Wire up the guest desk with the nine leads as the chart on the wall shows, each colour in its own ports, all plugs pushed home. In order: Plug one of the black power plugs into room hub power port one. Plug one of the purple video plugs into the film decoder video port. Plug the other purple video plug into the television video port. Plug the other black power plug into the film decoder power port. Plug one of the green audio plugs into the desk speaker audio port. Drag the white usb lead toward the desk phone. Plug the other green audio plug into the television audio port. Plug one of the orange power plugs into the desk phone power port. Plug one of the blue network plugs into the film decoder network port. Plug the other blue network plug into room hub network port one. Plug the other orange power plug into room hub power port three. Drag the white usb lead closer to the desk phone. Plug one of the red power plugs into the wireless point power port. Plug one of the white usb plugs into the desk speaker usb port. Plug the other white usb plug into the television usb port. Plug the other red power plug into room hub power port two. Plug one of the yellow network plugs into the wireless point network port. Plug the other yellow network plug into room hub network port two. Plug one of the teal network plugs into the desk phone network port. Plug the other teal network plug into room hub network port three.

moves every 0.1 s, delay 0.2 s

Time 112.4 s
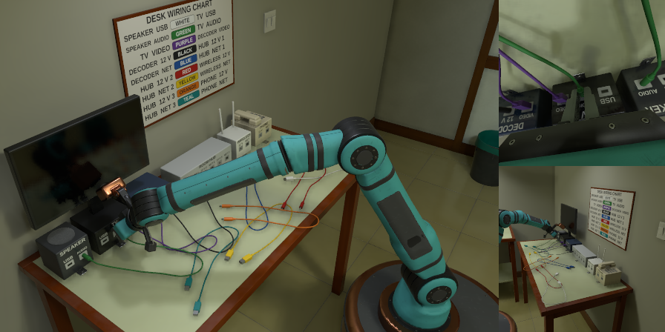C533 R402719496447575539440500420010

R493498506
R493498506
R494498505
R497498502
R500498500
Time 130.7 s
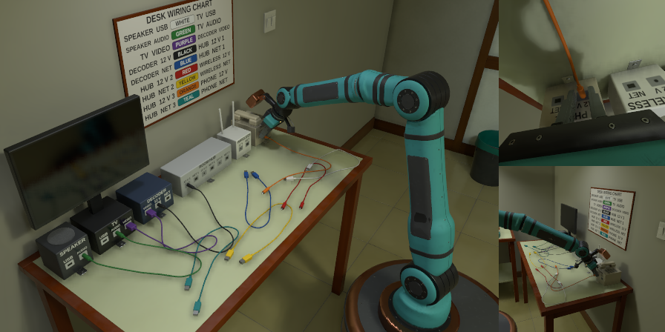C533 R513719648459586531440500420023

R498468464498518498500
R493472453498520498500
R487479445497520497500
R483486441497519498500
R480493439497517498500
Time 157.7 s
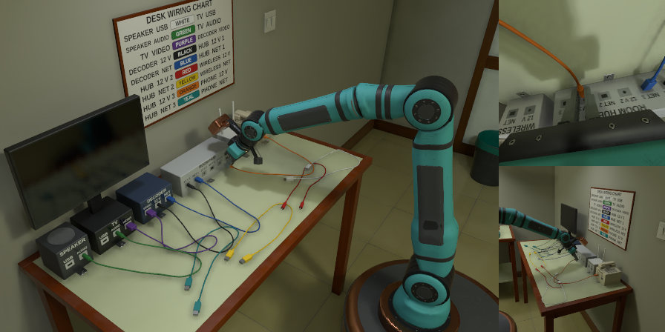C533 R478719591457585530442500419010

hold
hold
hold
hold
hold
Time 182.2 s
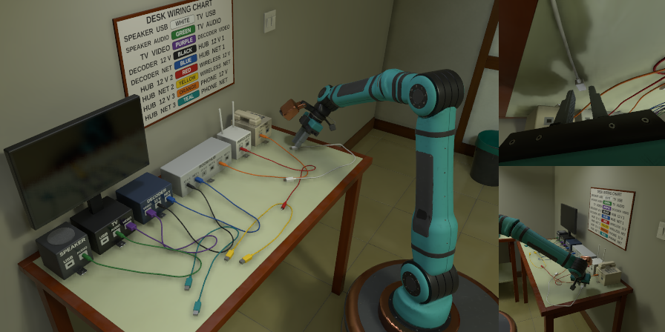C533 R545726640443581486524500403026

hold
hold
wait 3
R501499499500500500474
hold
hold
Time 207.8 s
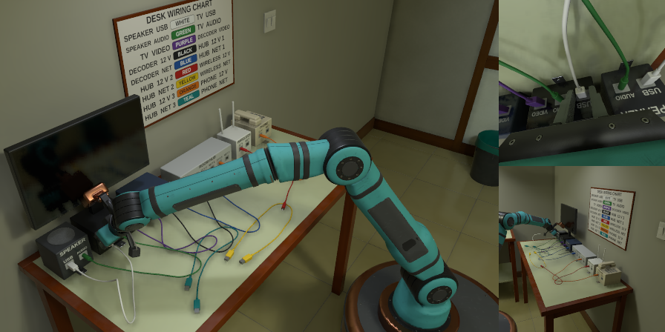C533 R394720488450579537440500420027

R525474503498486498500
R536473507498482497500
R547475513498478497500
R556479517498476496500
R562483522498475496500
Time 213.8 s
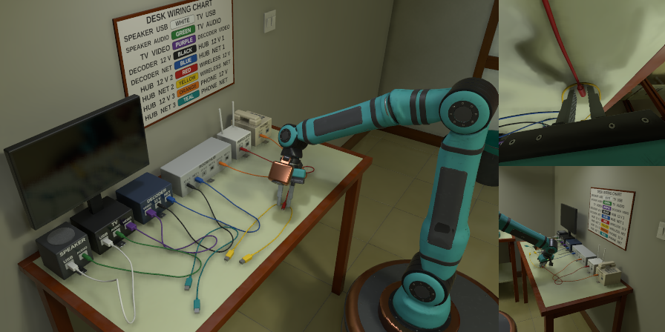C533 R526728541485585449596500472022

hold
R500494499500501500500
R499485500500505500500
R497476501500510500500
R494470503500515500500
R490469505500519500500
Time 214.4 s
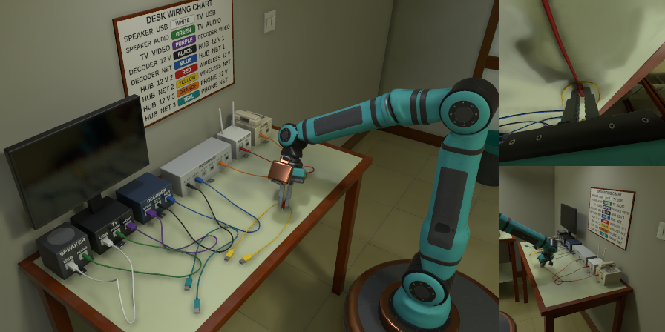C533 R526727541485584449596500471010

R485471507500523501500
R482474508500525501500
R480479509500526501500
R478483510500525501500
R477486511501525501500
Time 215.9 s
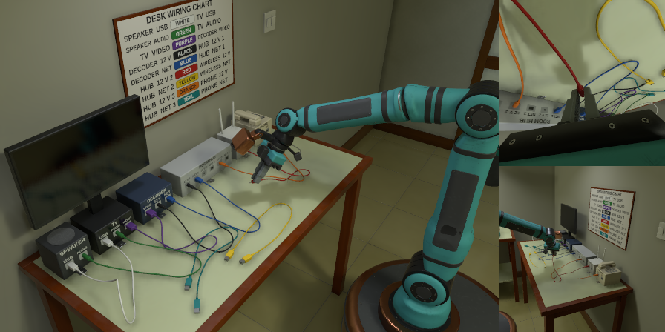C533 R501710553449584484529499404010

R470502515501525500500
R469502515501526501500
R468503516501526501500
R467504517501526501500
R466506519501526501500
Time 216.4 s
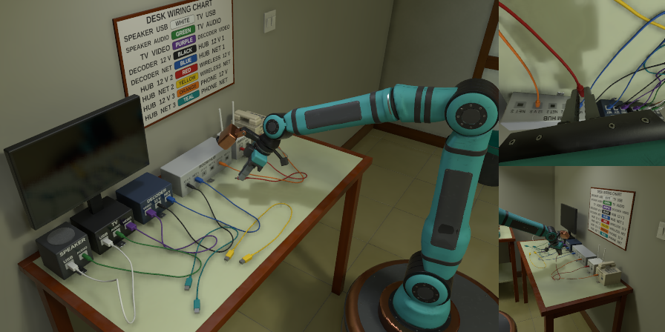C533 R489711559447585503494500400010

R464508521500526501500
R464510522500524501500
R464511522501522501500
R467512521501519500500
R472512518501516500500
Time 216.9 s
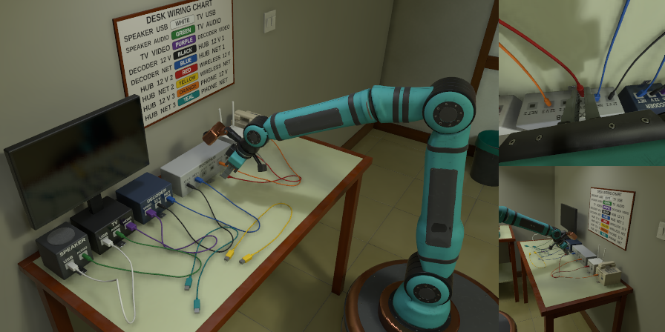C533 R475714567451584522459499409010

R479509513501511501500
R489505508
hold
R500499501500501500500
hold
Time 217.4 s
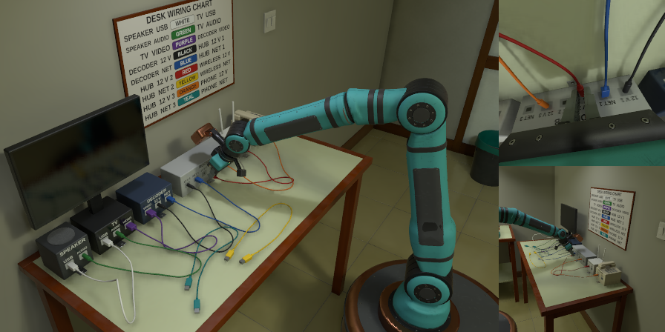C533 R464719574456584532441500419010

hold
hold
R501498499
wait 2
R500498500
R498498501
R495498502
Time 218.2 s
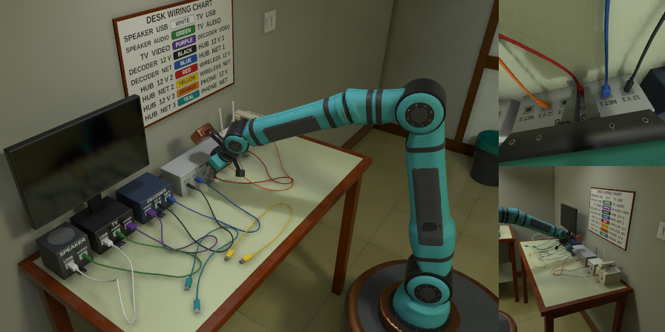C533 R464719574456584532441500420010

R494498503501500501500
R494498503
R494498504
R495498504
R495499504
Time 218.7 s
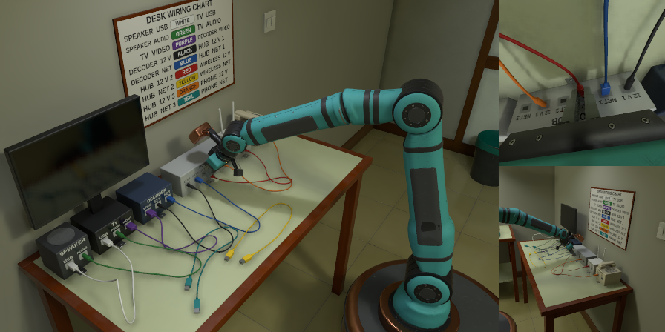C533 R461719575456584533441500420010

R494498504
R493499504
R493499505
R494499504
hold
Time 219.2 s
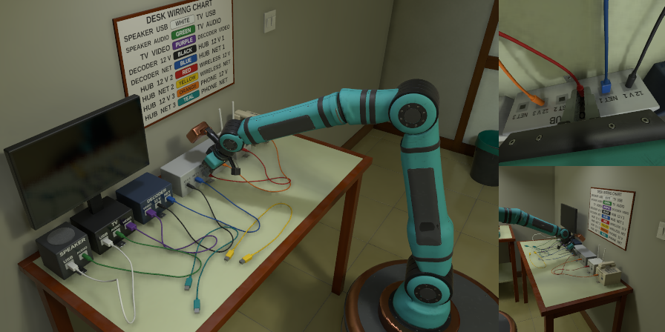C533 R460719577457584532440500420010

R498498501
R501498499
R502498498
hold
hold
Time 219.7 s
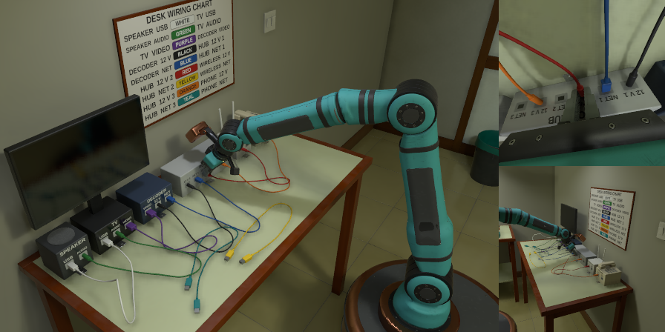C533 R459719577456584533441500420010

hold
hold
R501498499500500500515
hold
hold
hold
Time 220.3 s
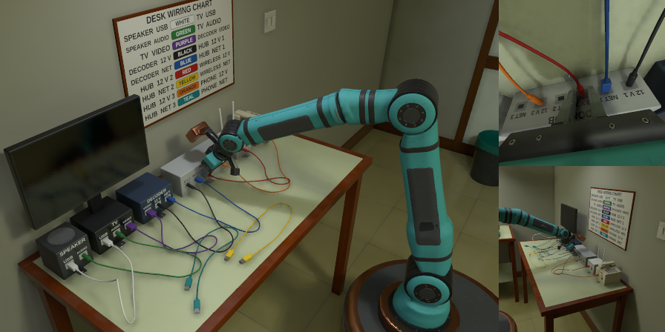C533 R459719577456583533441500420025

R502495498499498500500
R505488494499495499500
R508480489499490499500
R511475480499485498500
R513475472499481498500
R514476464499478498500
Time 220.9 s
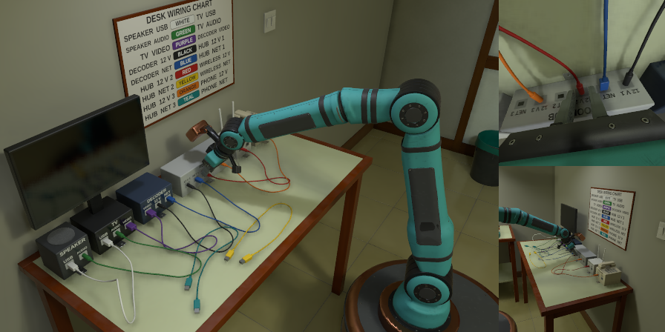C533 R460716576455584530444500417025

R515479458499476498500
R515484453499475497500
R515487450499474497500
R514491448499474497500
R514492446499474497500
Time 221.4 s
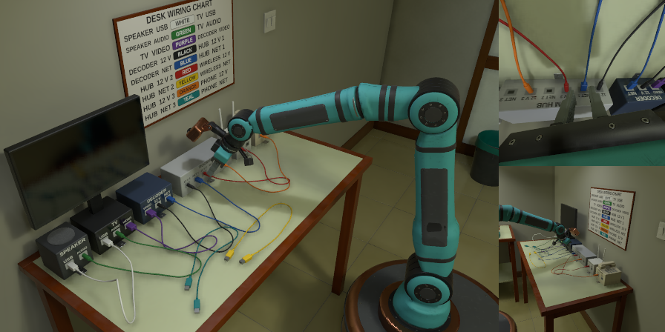C533 R465708562451586515471501404025

R514495445499474497500
R514497443499474496500
R514498443499474496500
R513499442500474496500
R514500442500474497500
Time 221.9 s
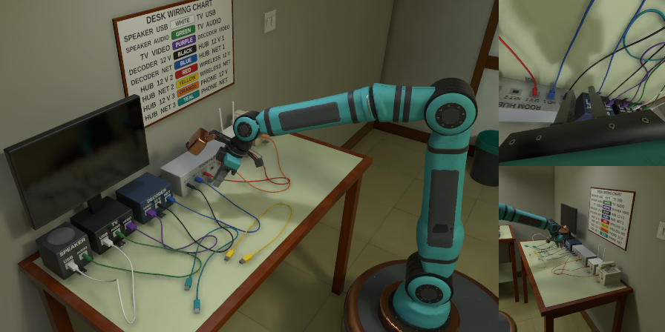C533 R471705541453588498507501400025

R514501442500475497500
R514503443500475497500
R513503445501475497500
R512504446501474497500
R512505447501474497500
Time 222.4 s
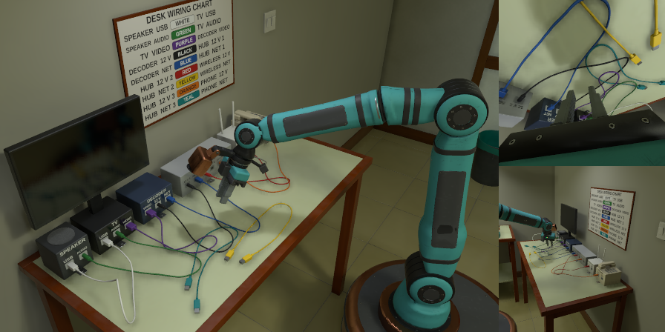C533 R476706518460590483541501409025

R512506449501474497500
R511507452502474497500
R511509455502474497500
R509510460502475497500
R508512467502477497500
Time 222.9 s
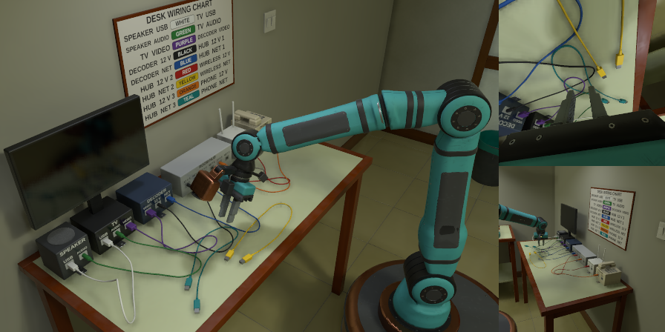C533 R480708498472592473570501429025

R506512476501480498500
R504512484501484499500
R503509491501489499500
hold
hold
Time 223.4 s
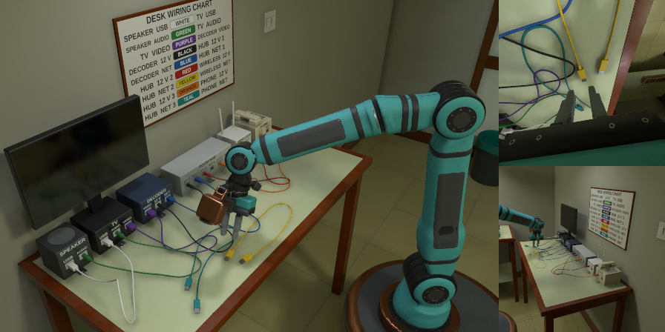C533 R483713485483594469589500454025

R501500499500499500500
hold
hold
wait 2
R500501498496500502500
R498503496492500504500
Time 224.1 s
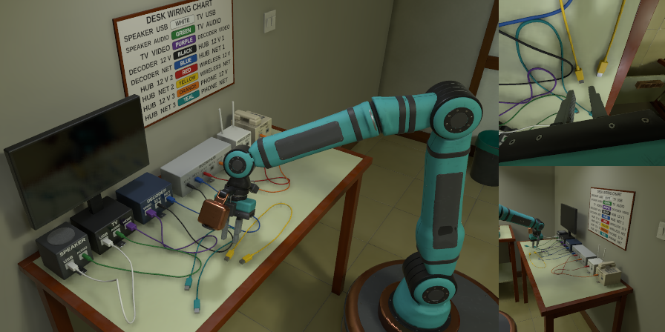C533 R483715484486594469591500459025

R497509494487499506500
R497515492485499507500
R497523494487499506500
R498529496491500504500
R500528500
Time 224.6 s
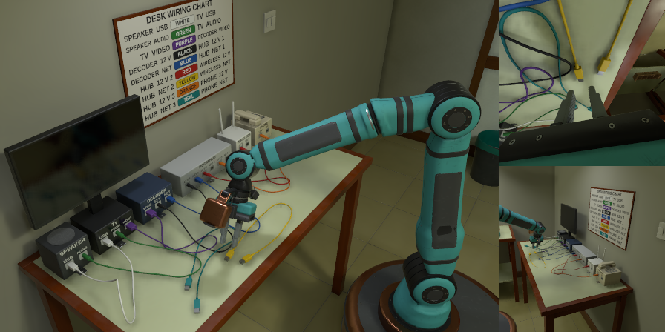C533 R482718482480588456591500459025

R502523503
R504514506
R505507508
hold
hold
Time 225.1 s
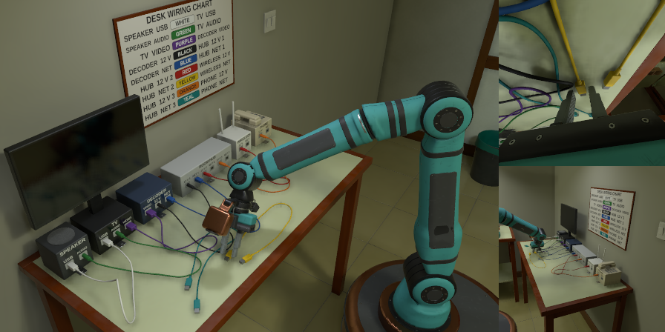C533 R482728483478585451591500459025

hold
hold
R501499500
hold
hold
R501499500500500500474
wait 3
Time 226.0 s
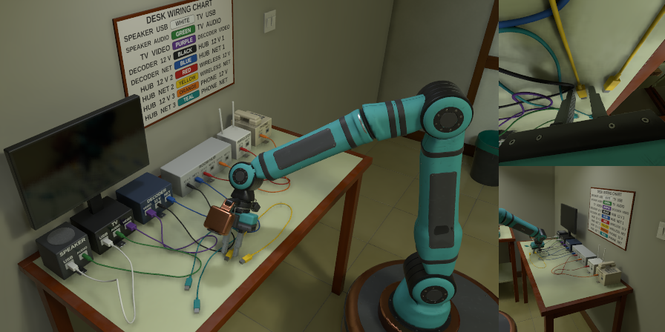C533 R482728484478585451591500459021

R501494500500501500500
R501484501500504500500
R502470504500509500500
R504456510500513500500
R507447518500517501500
R509442528500520501500
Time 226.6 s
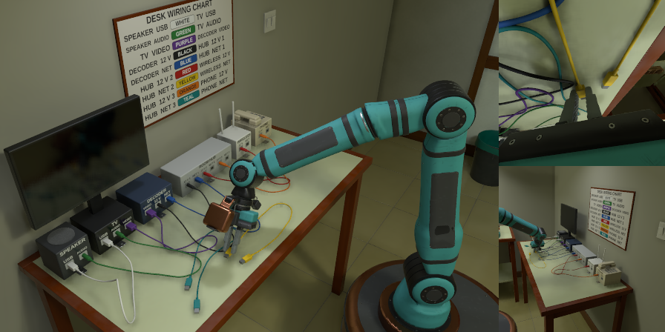C533 R482725484477585452590500456015

R512442537500522501500
R514446545500522500500
R516452552501522500500
R518458557501521500500
R519464561501521500500
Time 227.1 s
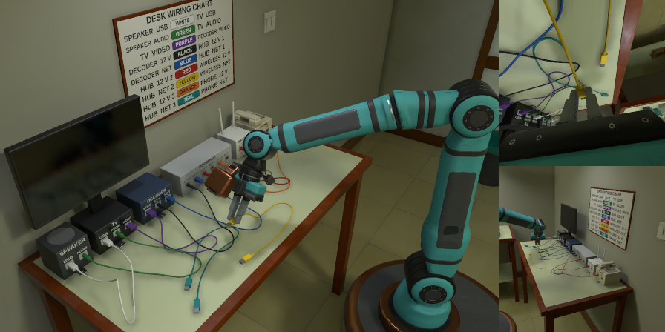C533 R486703496465584460575500434015

R521470564501521500500
R522476566501521500500
R523482568501520500500
R524486569501520500500
R525491570501519500500
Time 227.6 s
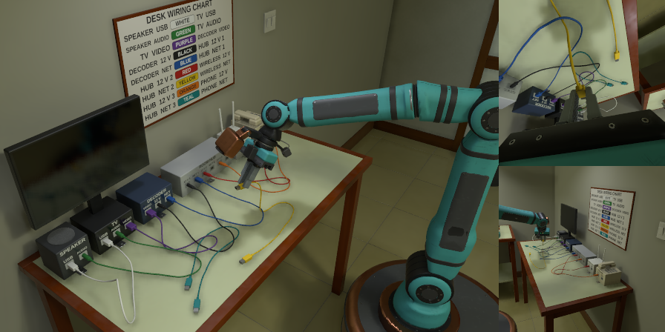C533 R493689520455584472552500415014

R525494570501519500500
R525498570501518500500
R525501571501518499500
R525503571501518499500
R525506571501519499500
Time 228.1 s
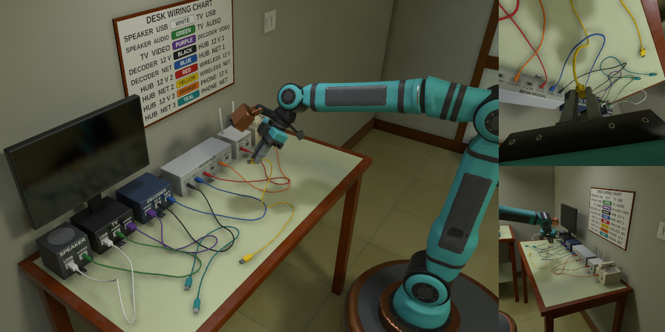C533 R503685548448584484528499404014

R524508571501519500500
R523511571501519500500
R521515571501520500500
R518520570501521500500
R515526568501521499500
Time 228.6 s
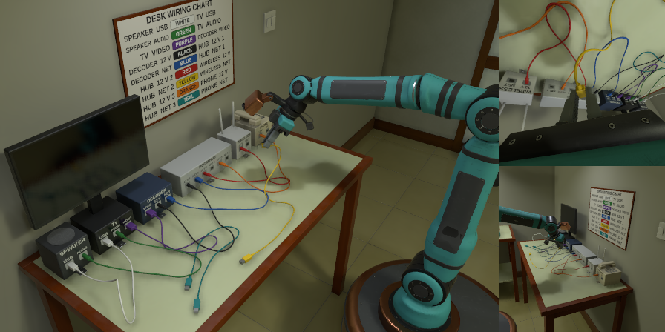C533 R512688576446584498503499400014

R510533565501522499500
R504540562501522499500
R495544558501523500500
R485546554501523500500
R477543549501522500500
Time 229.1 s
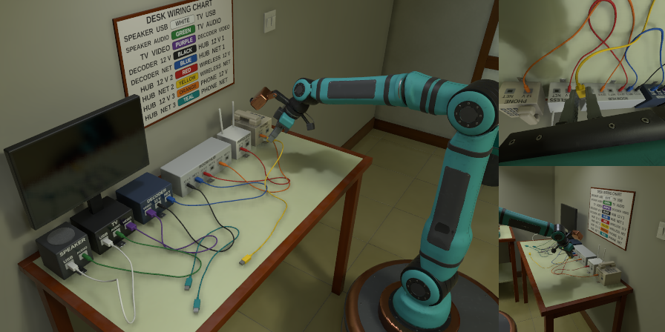C533 R517698603449585513474499403014

R471538542501520500500
R471530534501516500500
R474523526501513500500
R480515517501509500500
R488508509
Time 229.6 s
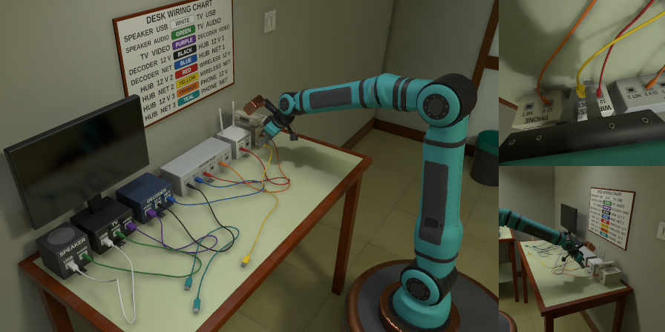C533 R509715622455585527447499415014

hold
hold
hold
hold
hold
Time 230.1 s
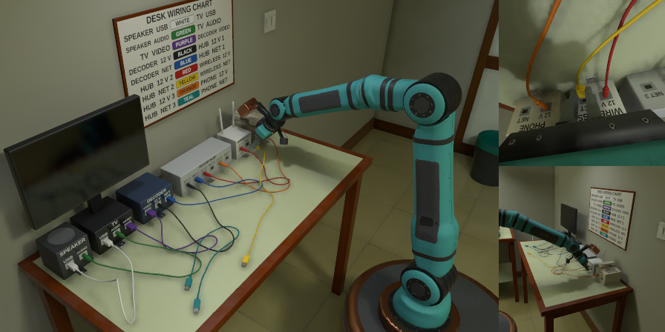C533 R503719627457585532441500420014

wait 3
R499498501
R497498502
R495498503
R494499503
R494498503
R494498504
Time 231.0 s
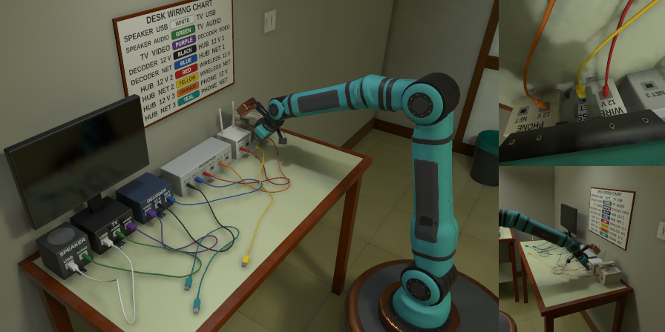C533 R502719628457585531441500420014

R495498504
R495498504
R494498504
R494498505
R494498505
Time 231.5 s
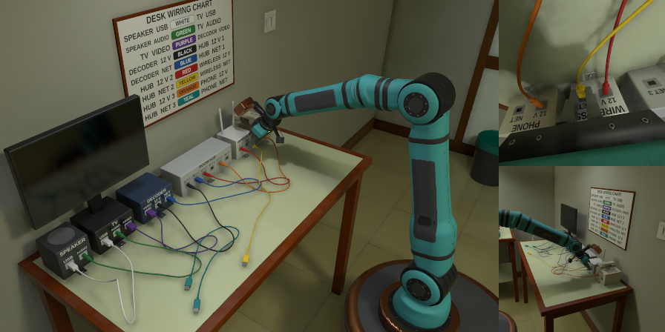C533 R500719629458585531441500420014

R493498505
R493498505
R496498502
R499498501
R500498500
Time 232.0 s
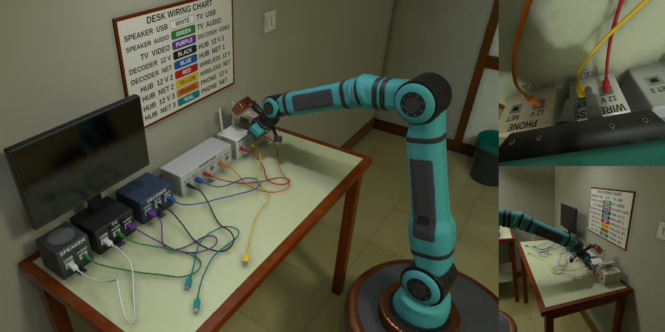C533 R499719630458586531441500420014

R501498500
hold
hold
R501498499500500500500
hold
hold
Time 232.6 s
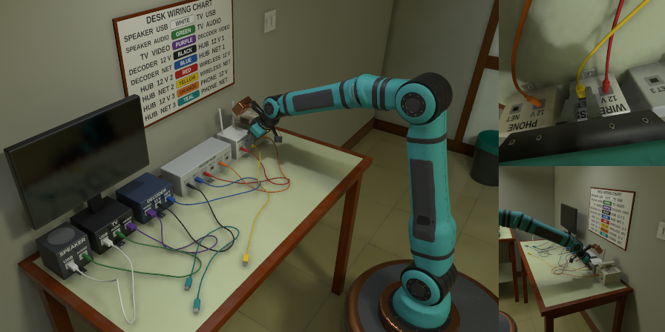C533 R499719630458585531441500420014

hold
R501498499500500500512
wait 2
R502493496501497501500
R504485492501493500500
R506478482500488500500
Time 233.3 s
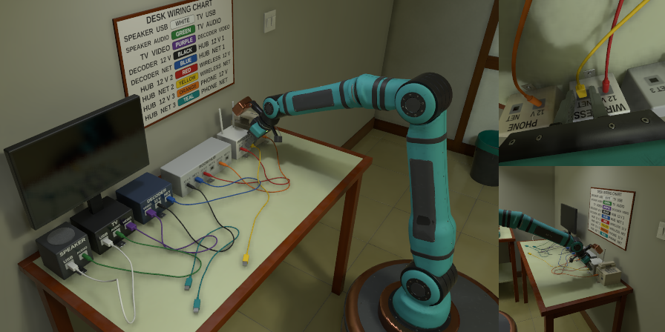C533 R499719630458585531441500420026

R506475471499483499500
R506475458499479499500
R504478448499476498500
R503481440499475498500
R502485435499474498500
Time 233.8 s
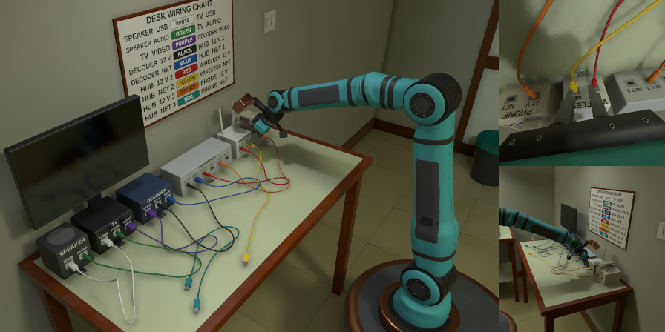C533 R500712623454586524455500411026

R501489431499474498500
R500491429499474497500
R499493427499474497500
R498494426499474497500
R498495424499473498500
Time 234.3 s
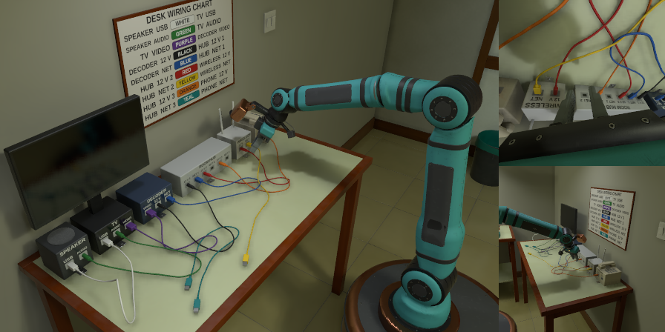C533 R501707597451587507488501401026

R498497423499473498500
R498498422499474497500
R497499421500474497500
R497500421500474497500
R497501421500474498500
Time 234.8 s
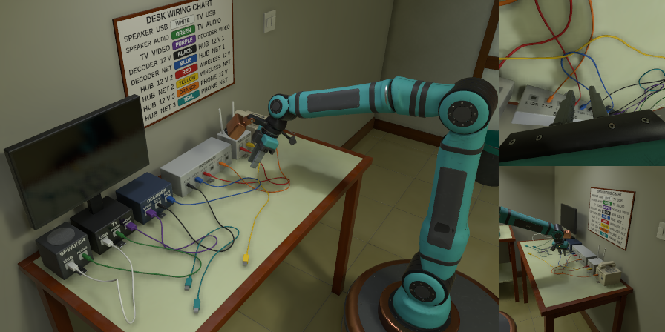C533 R499705568456589490524501403026

R497501421500474498500
R497502422500474498500
R497502423501473498500
R497502424501473498500
R497503426501473498500
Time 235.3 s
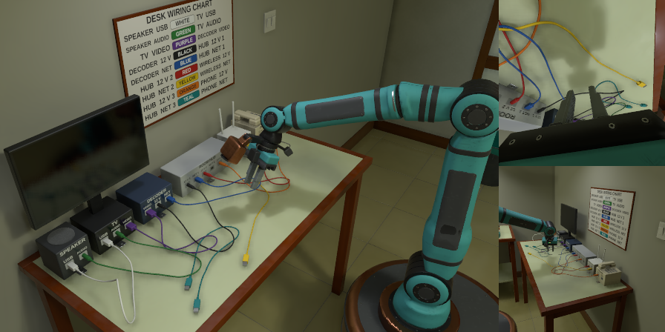C533 R498706537465591477557501418026

R498504428501474498500
R498505430501474498500
R498505432501474498500
R498507435501474498500
R497509439502474499500
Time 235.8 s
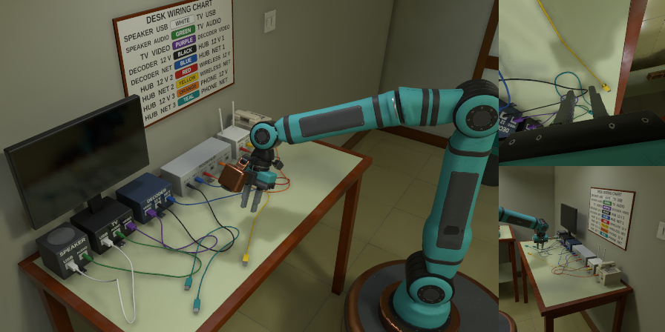C533 R496708508478592469583501444026

R498510447502475499500
R498511457501477499500
R499511470501481499500
R500511481500486499500
R500508490500491500500
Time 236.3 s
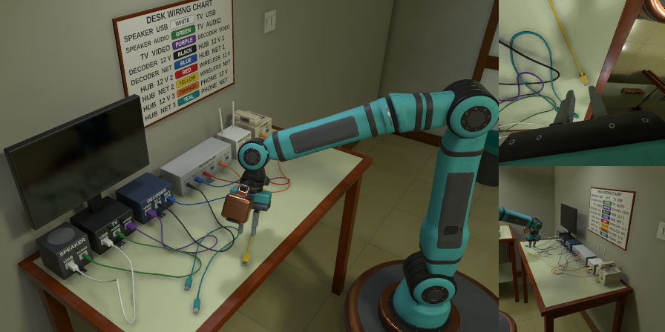C533 R495711485491594466597500475026

hold
hold
hold
hold
hold
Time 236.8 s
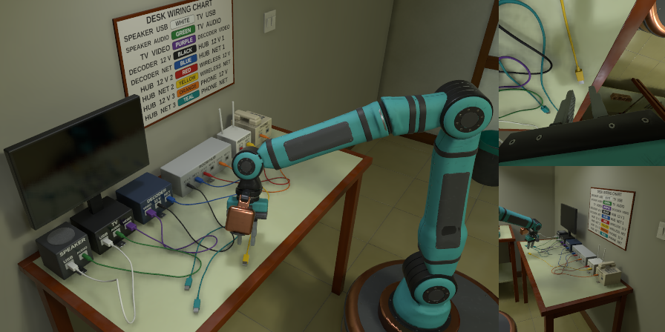C533 R495715480496594465599500489026

hold
R501503499497500500500
R500508499494501501500
R500515499490501501500
R500521498487501502500
R500525498486501502500
R500527499488501502500
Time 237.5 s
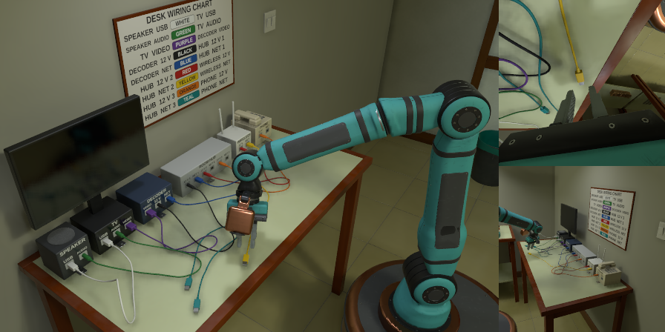C533 R495718480495591459599500488026

R500523499492501501500
R501518500
R501511500
hold
hold
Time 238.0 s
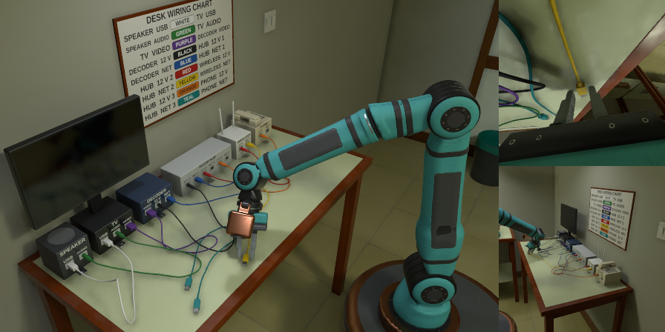C533 R494727479493585448599500487026

hold
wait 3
R501499499500500501473
hold
hold
hold
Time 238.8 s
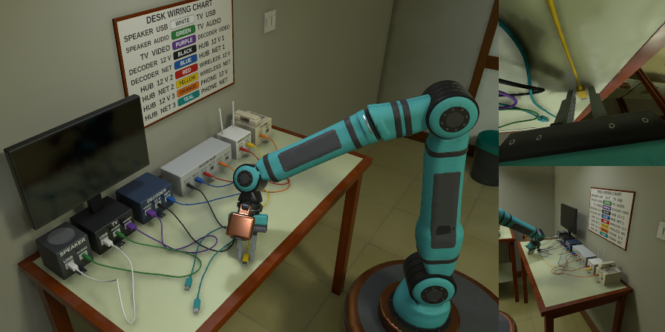C533 R494729479493585448599500487016

R501495503500502500500
R501490508500506500500
R501481516500511500500
R501472523500515500500
R501464529500519500500
R502459533500522500500
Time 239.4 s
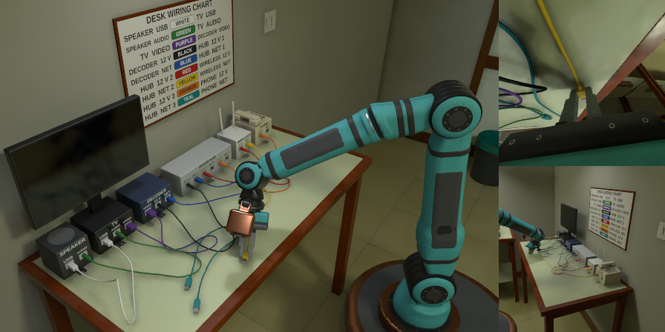C533 R494726481490585448598500482015

R503455533500524500500
R504453532500526500500
R504451530501526500500
R505450527501526501500
R504454529501526501500
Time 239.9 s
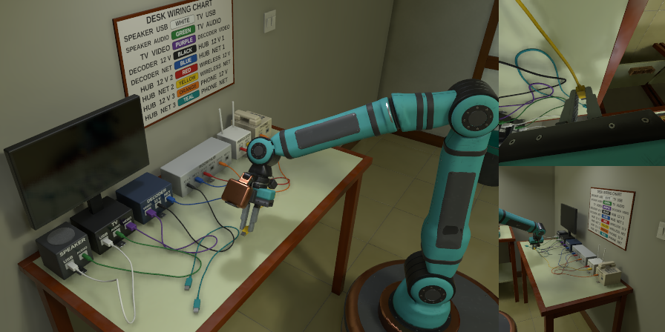C533 R495711494476585452589499453015

R503463535500526501500
R500473544500526500500
R498482553500525500500
R497489560501525500500
R495495565501526500500
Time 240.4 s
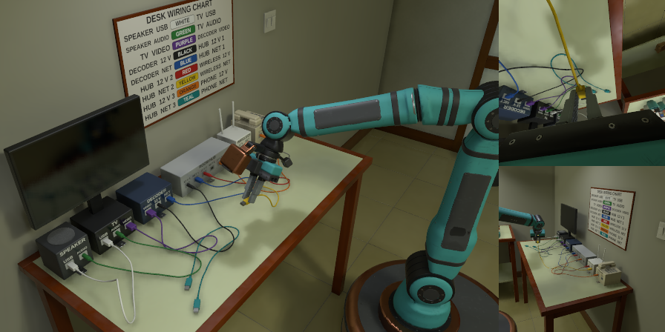C533 R496694507460585464566499425015

R494499569501526500500
R493503572501526500500
R493505573501526500500
R492507572501526500500
R492510570501526500500
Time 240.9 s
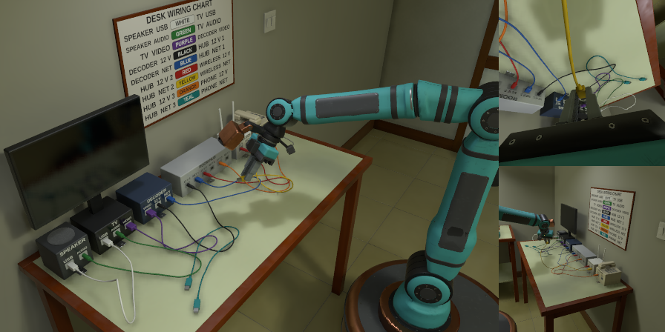C533 R494692533451585480536499407015

R491513566502526500500
R491517560502526500500
R490522551502525500500
R488528541501525500500
R484534530501526500500
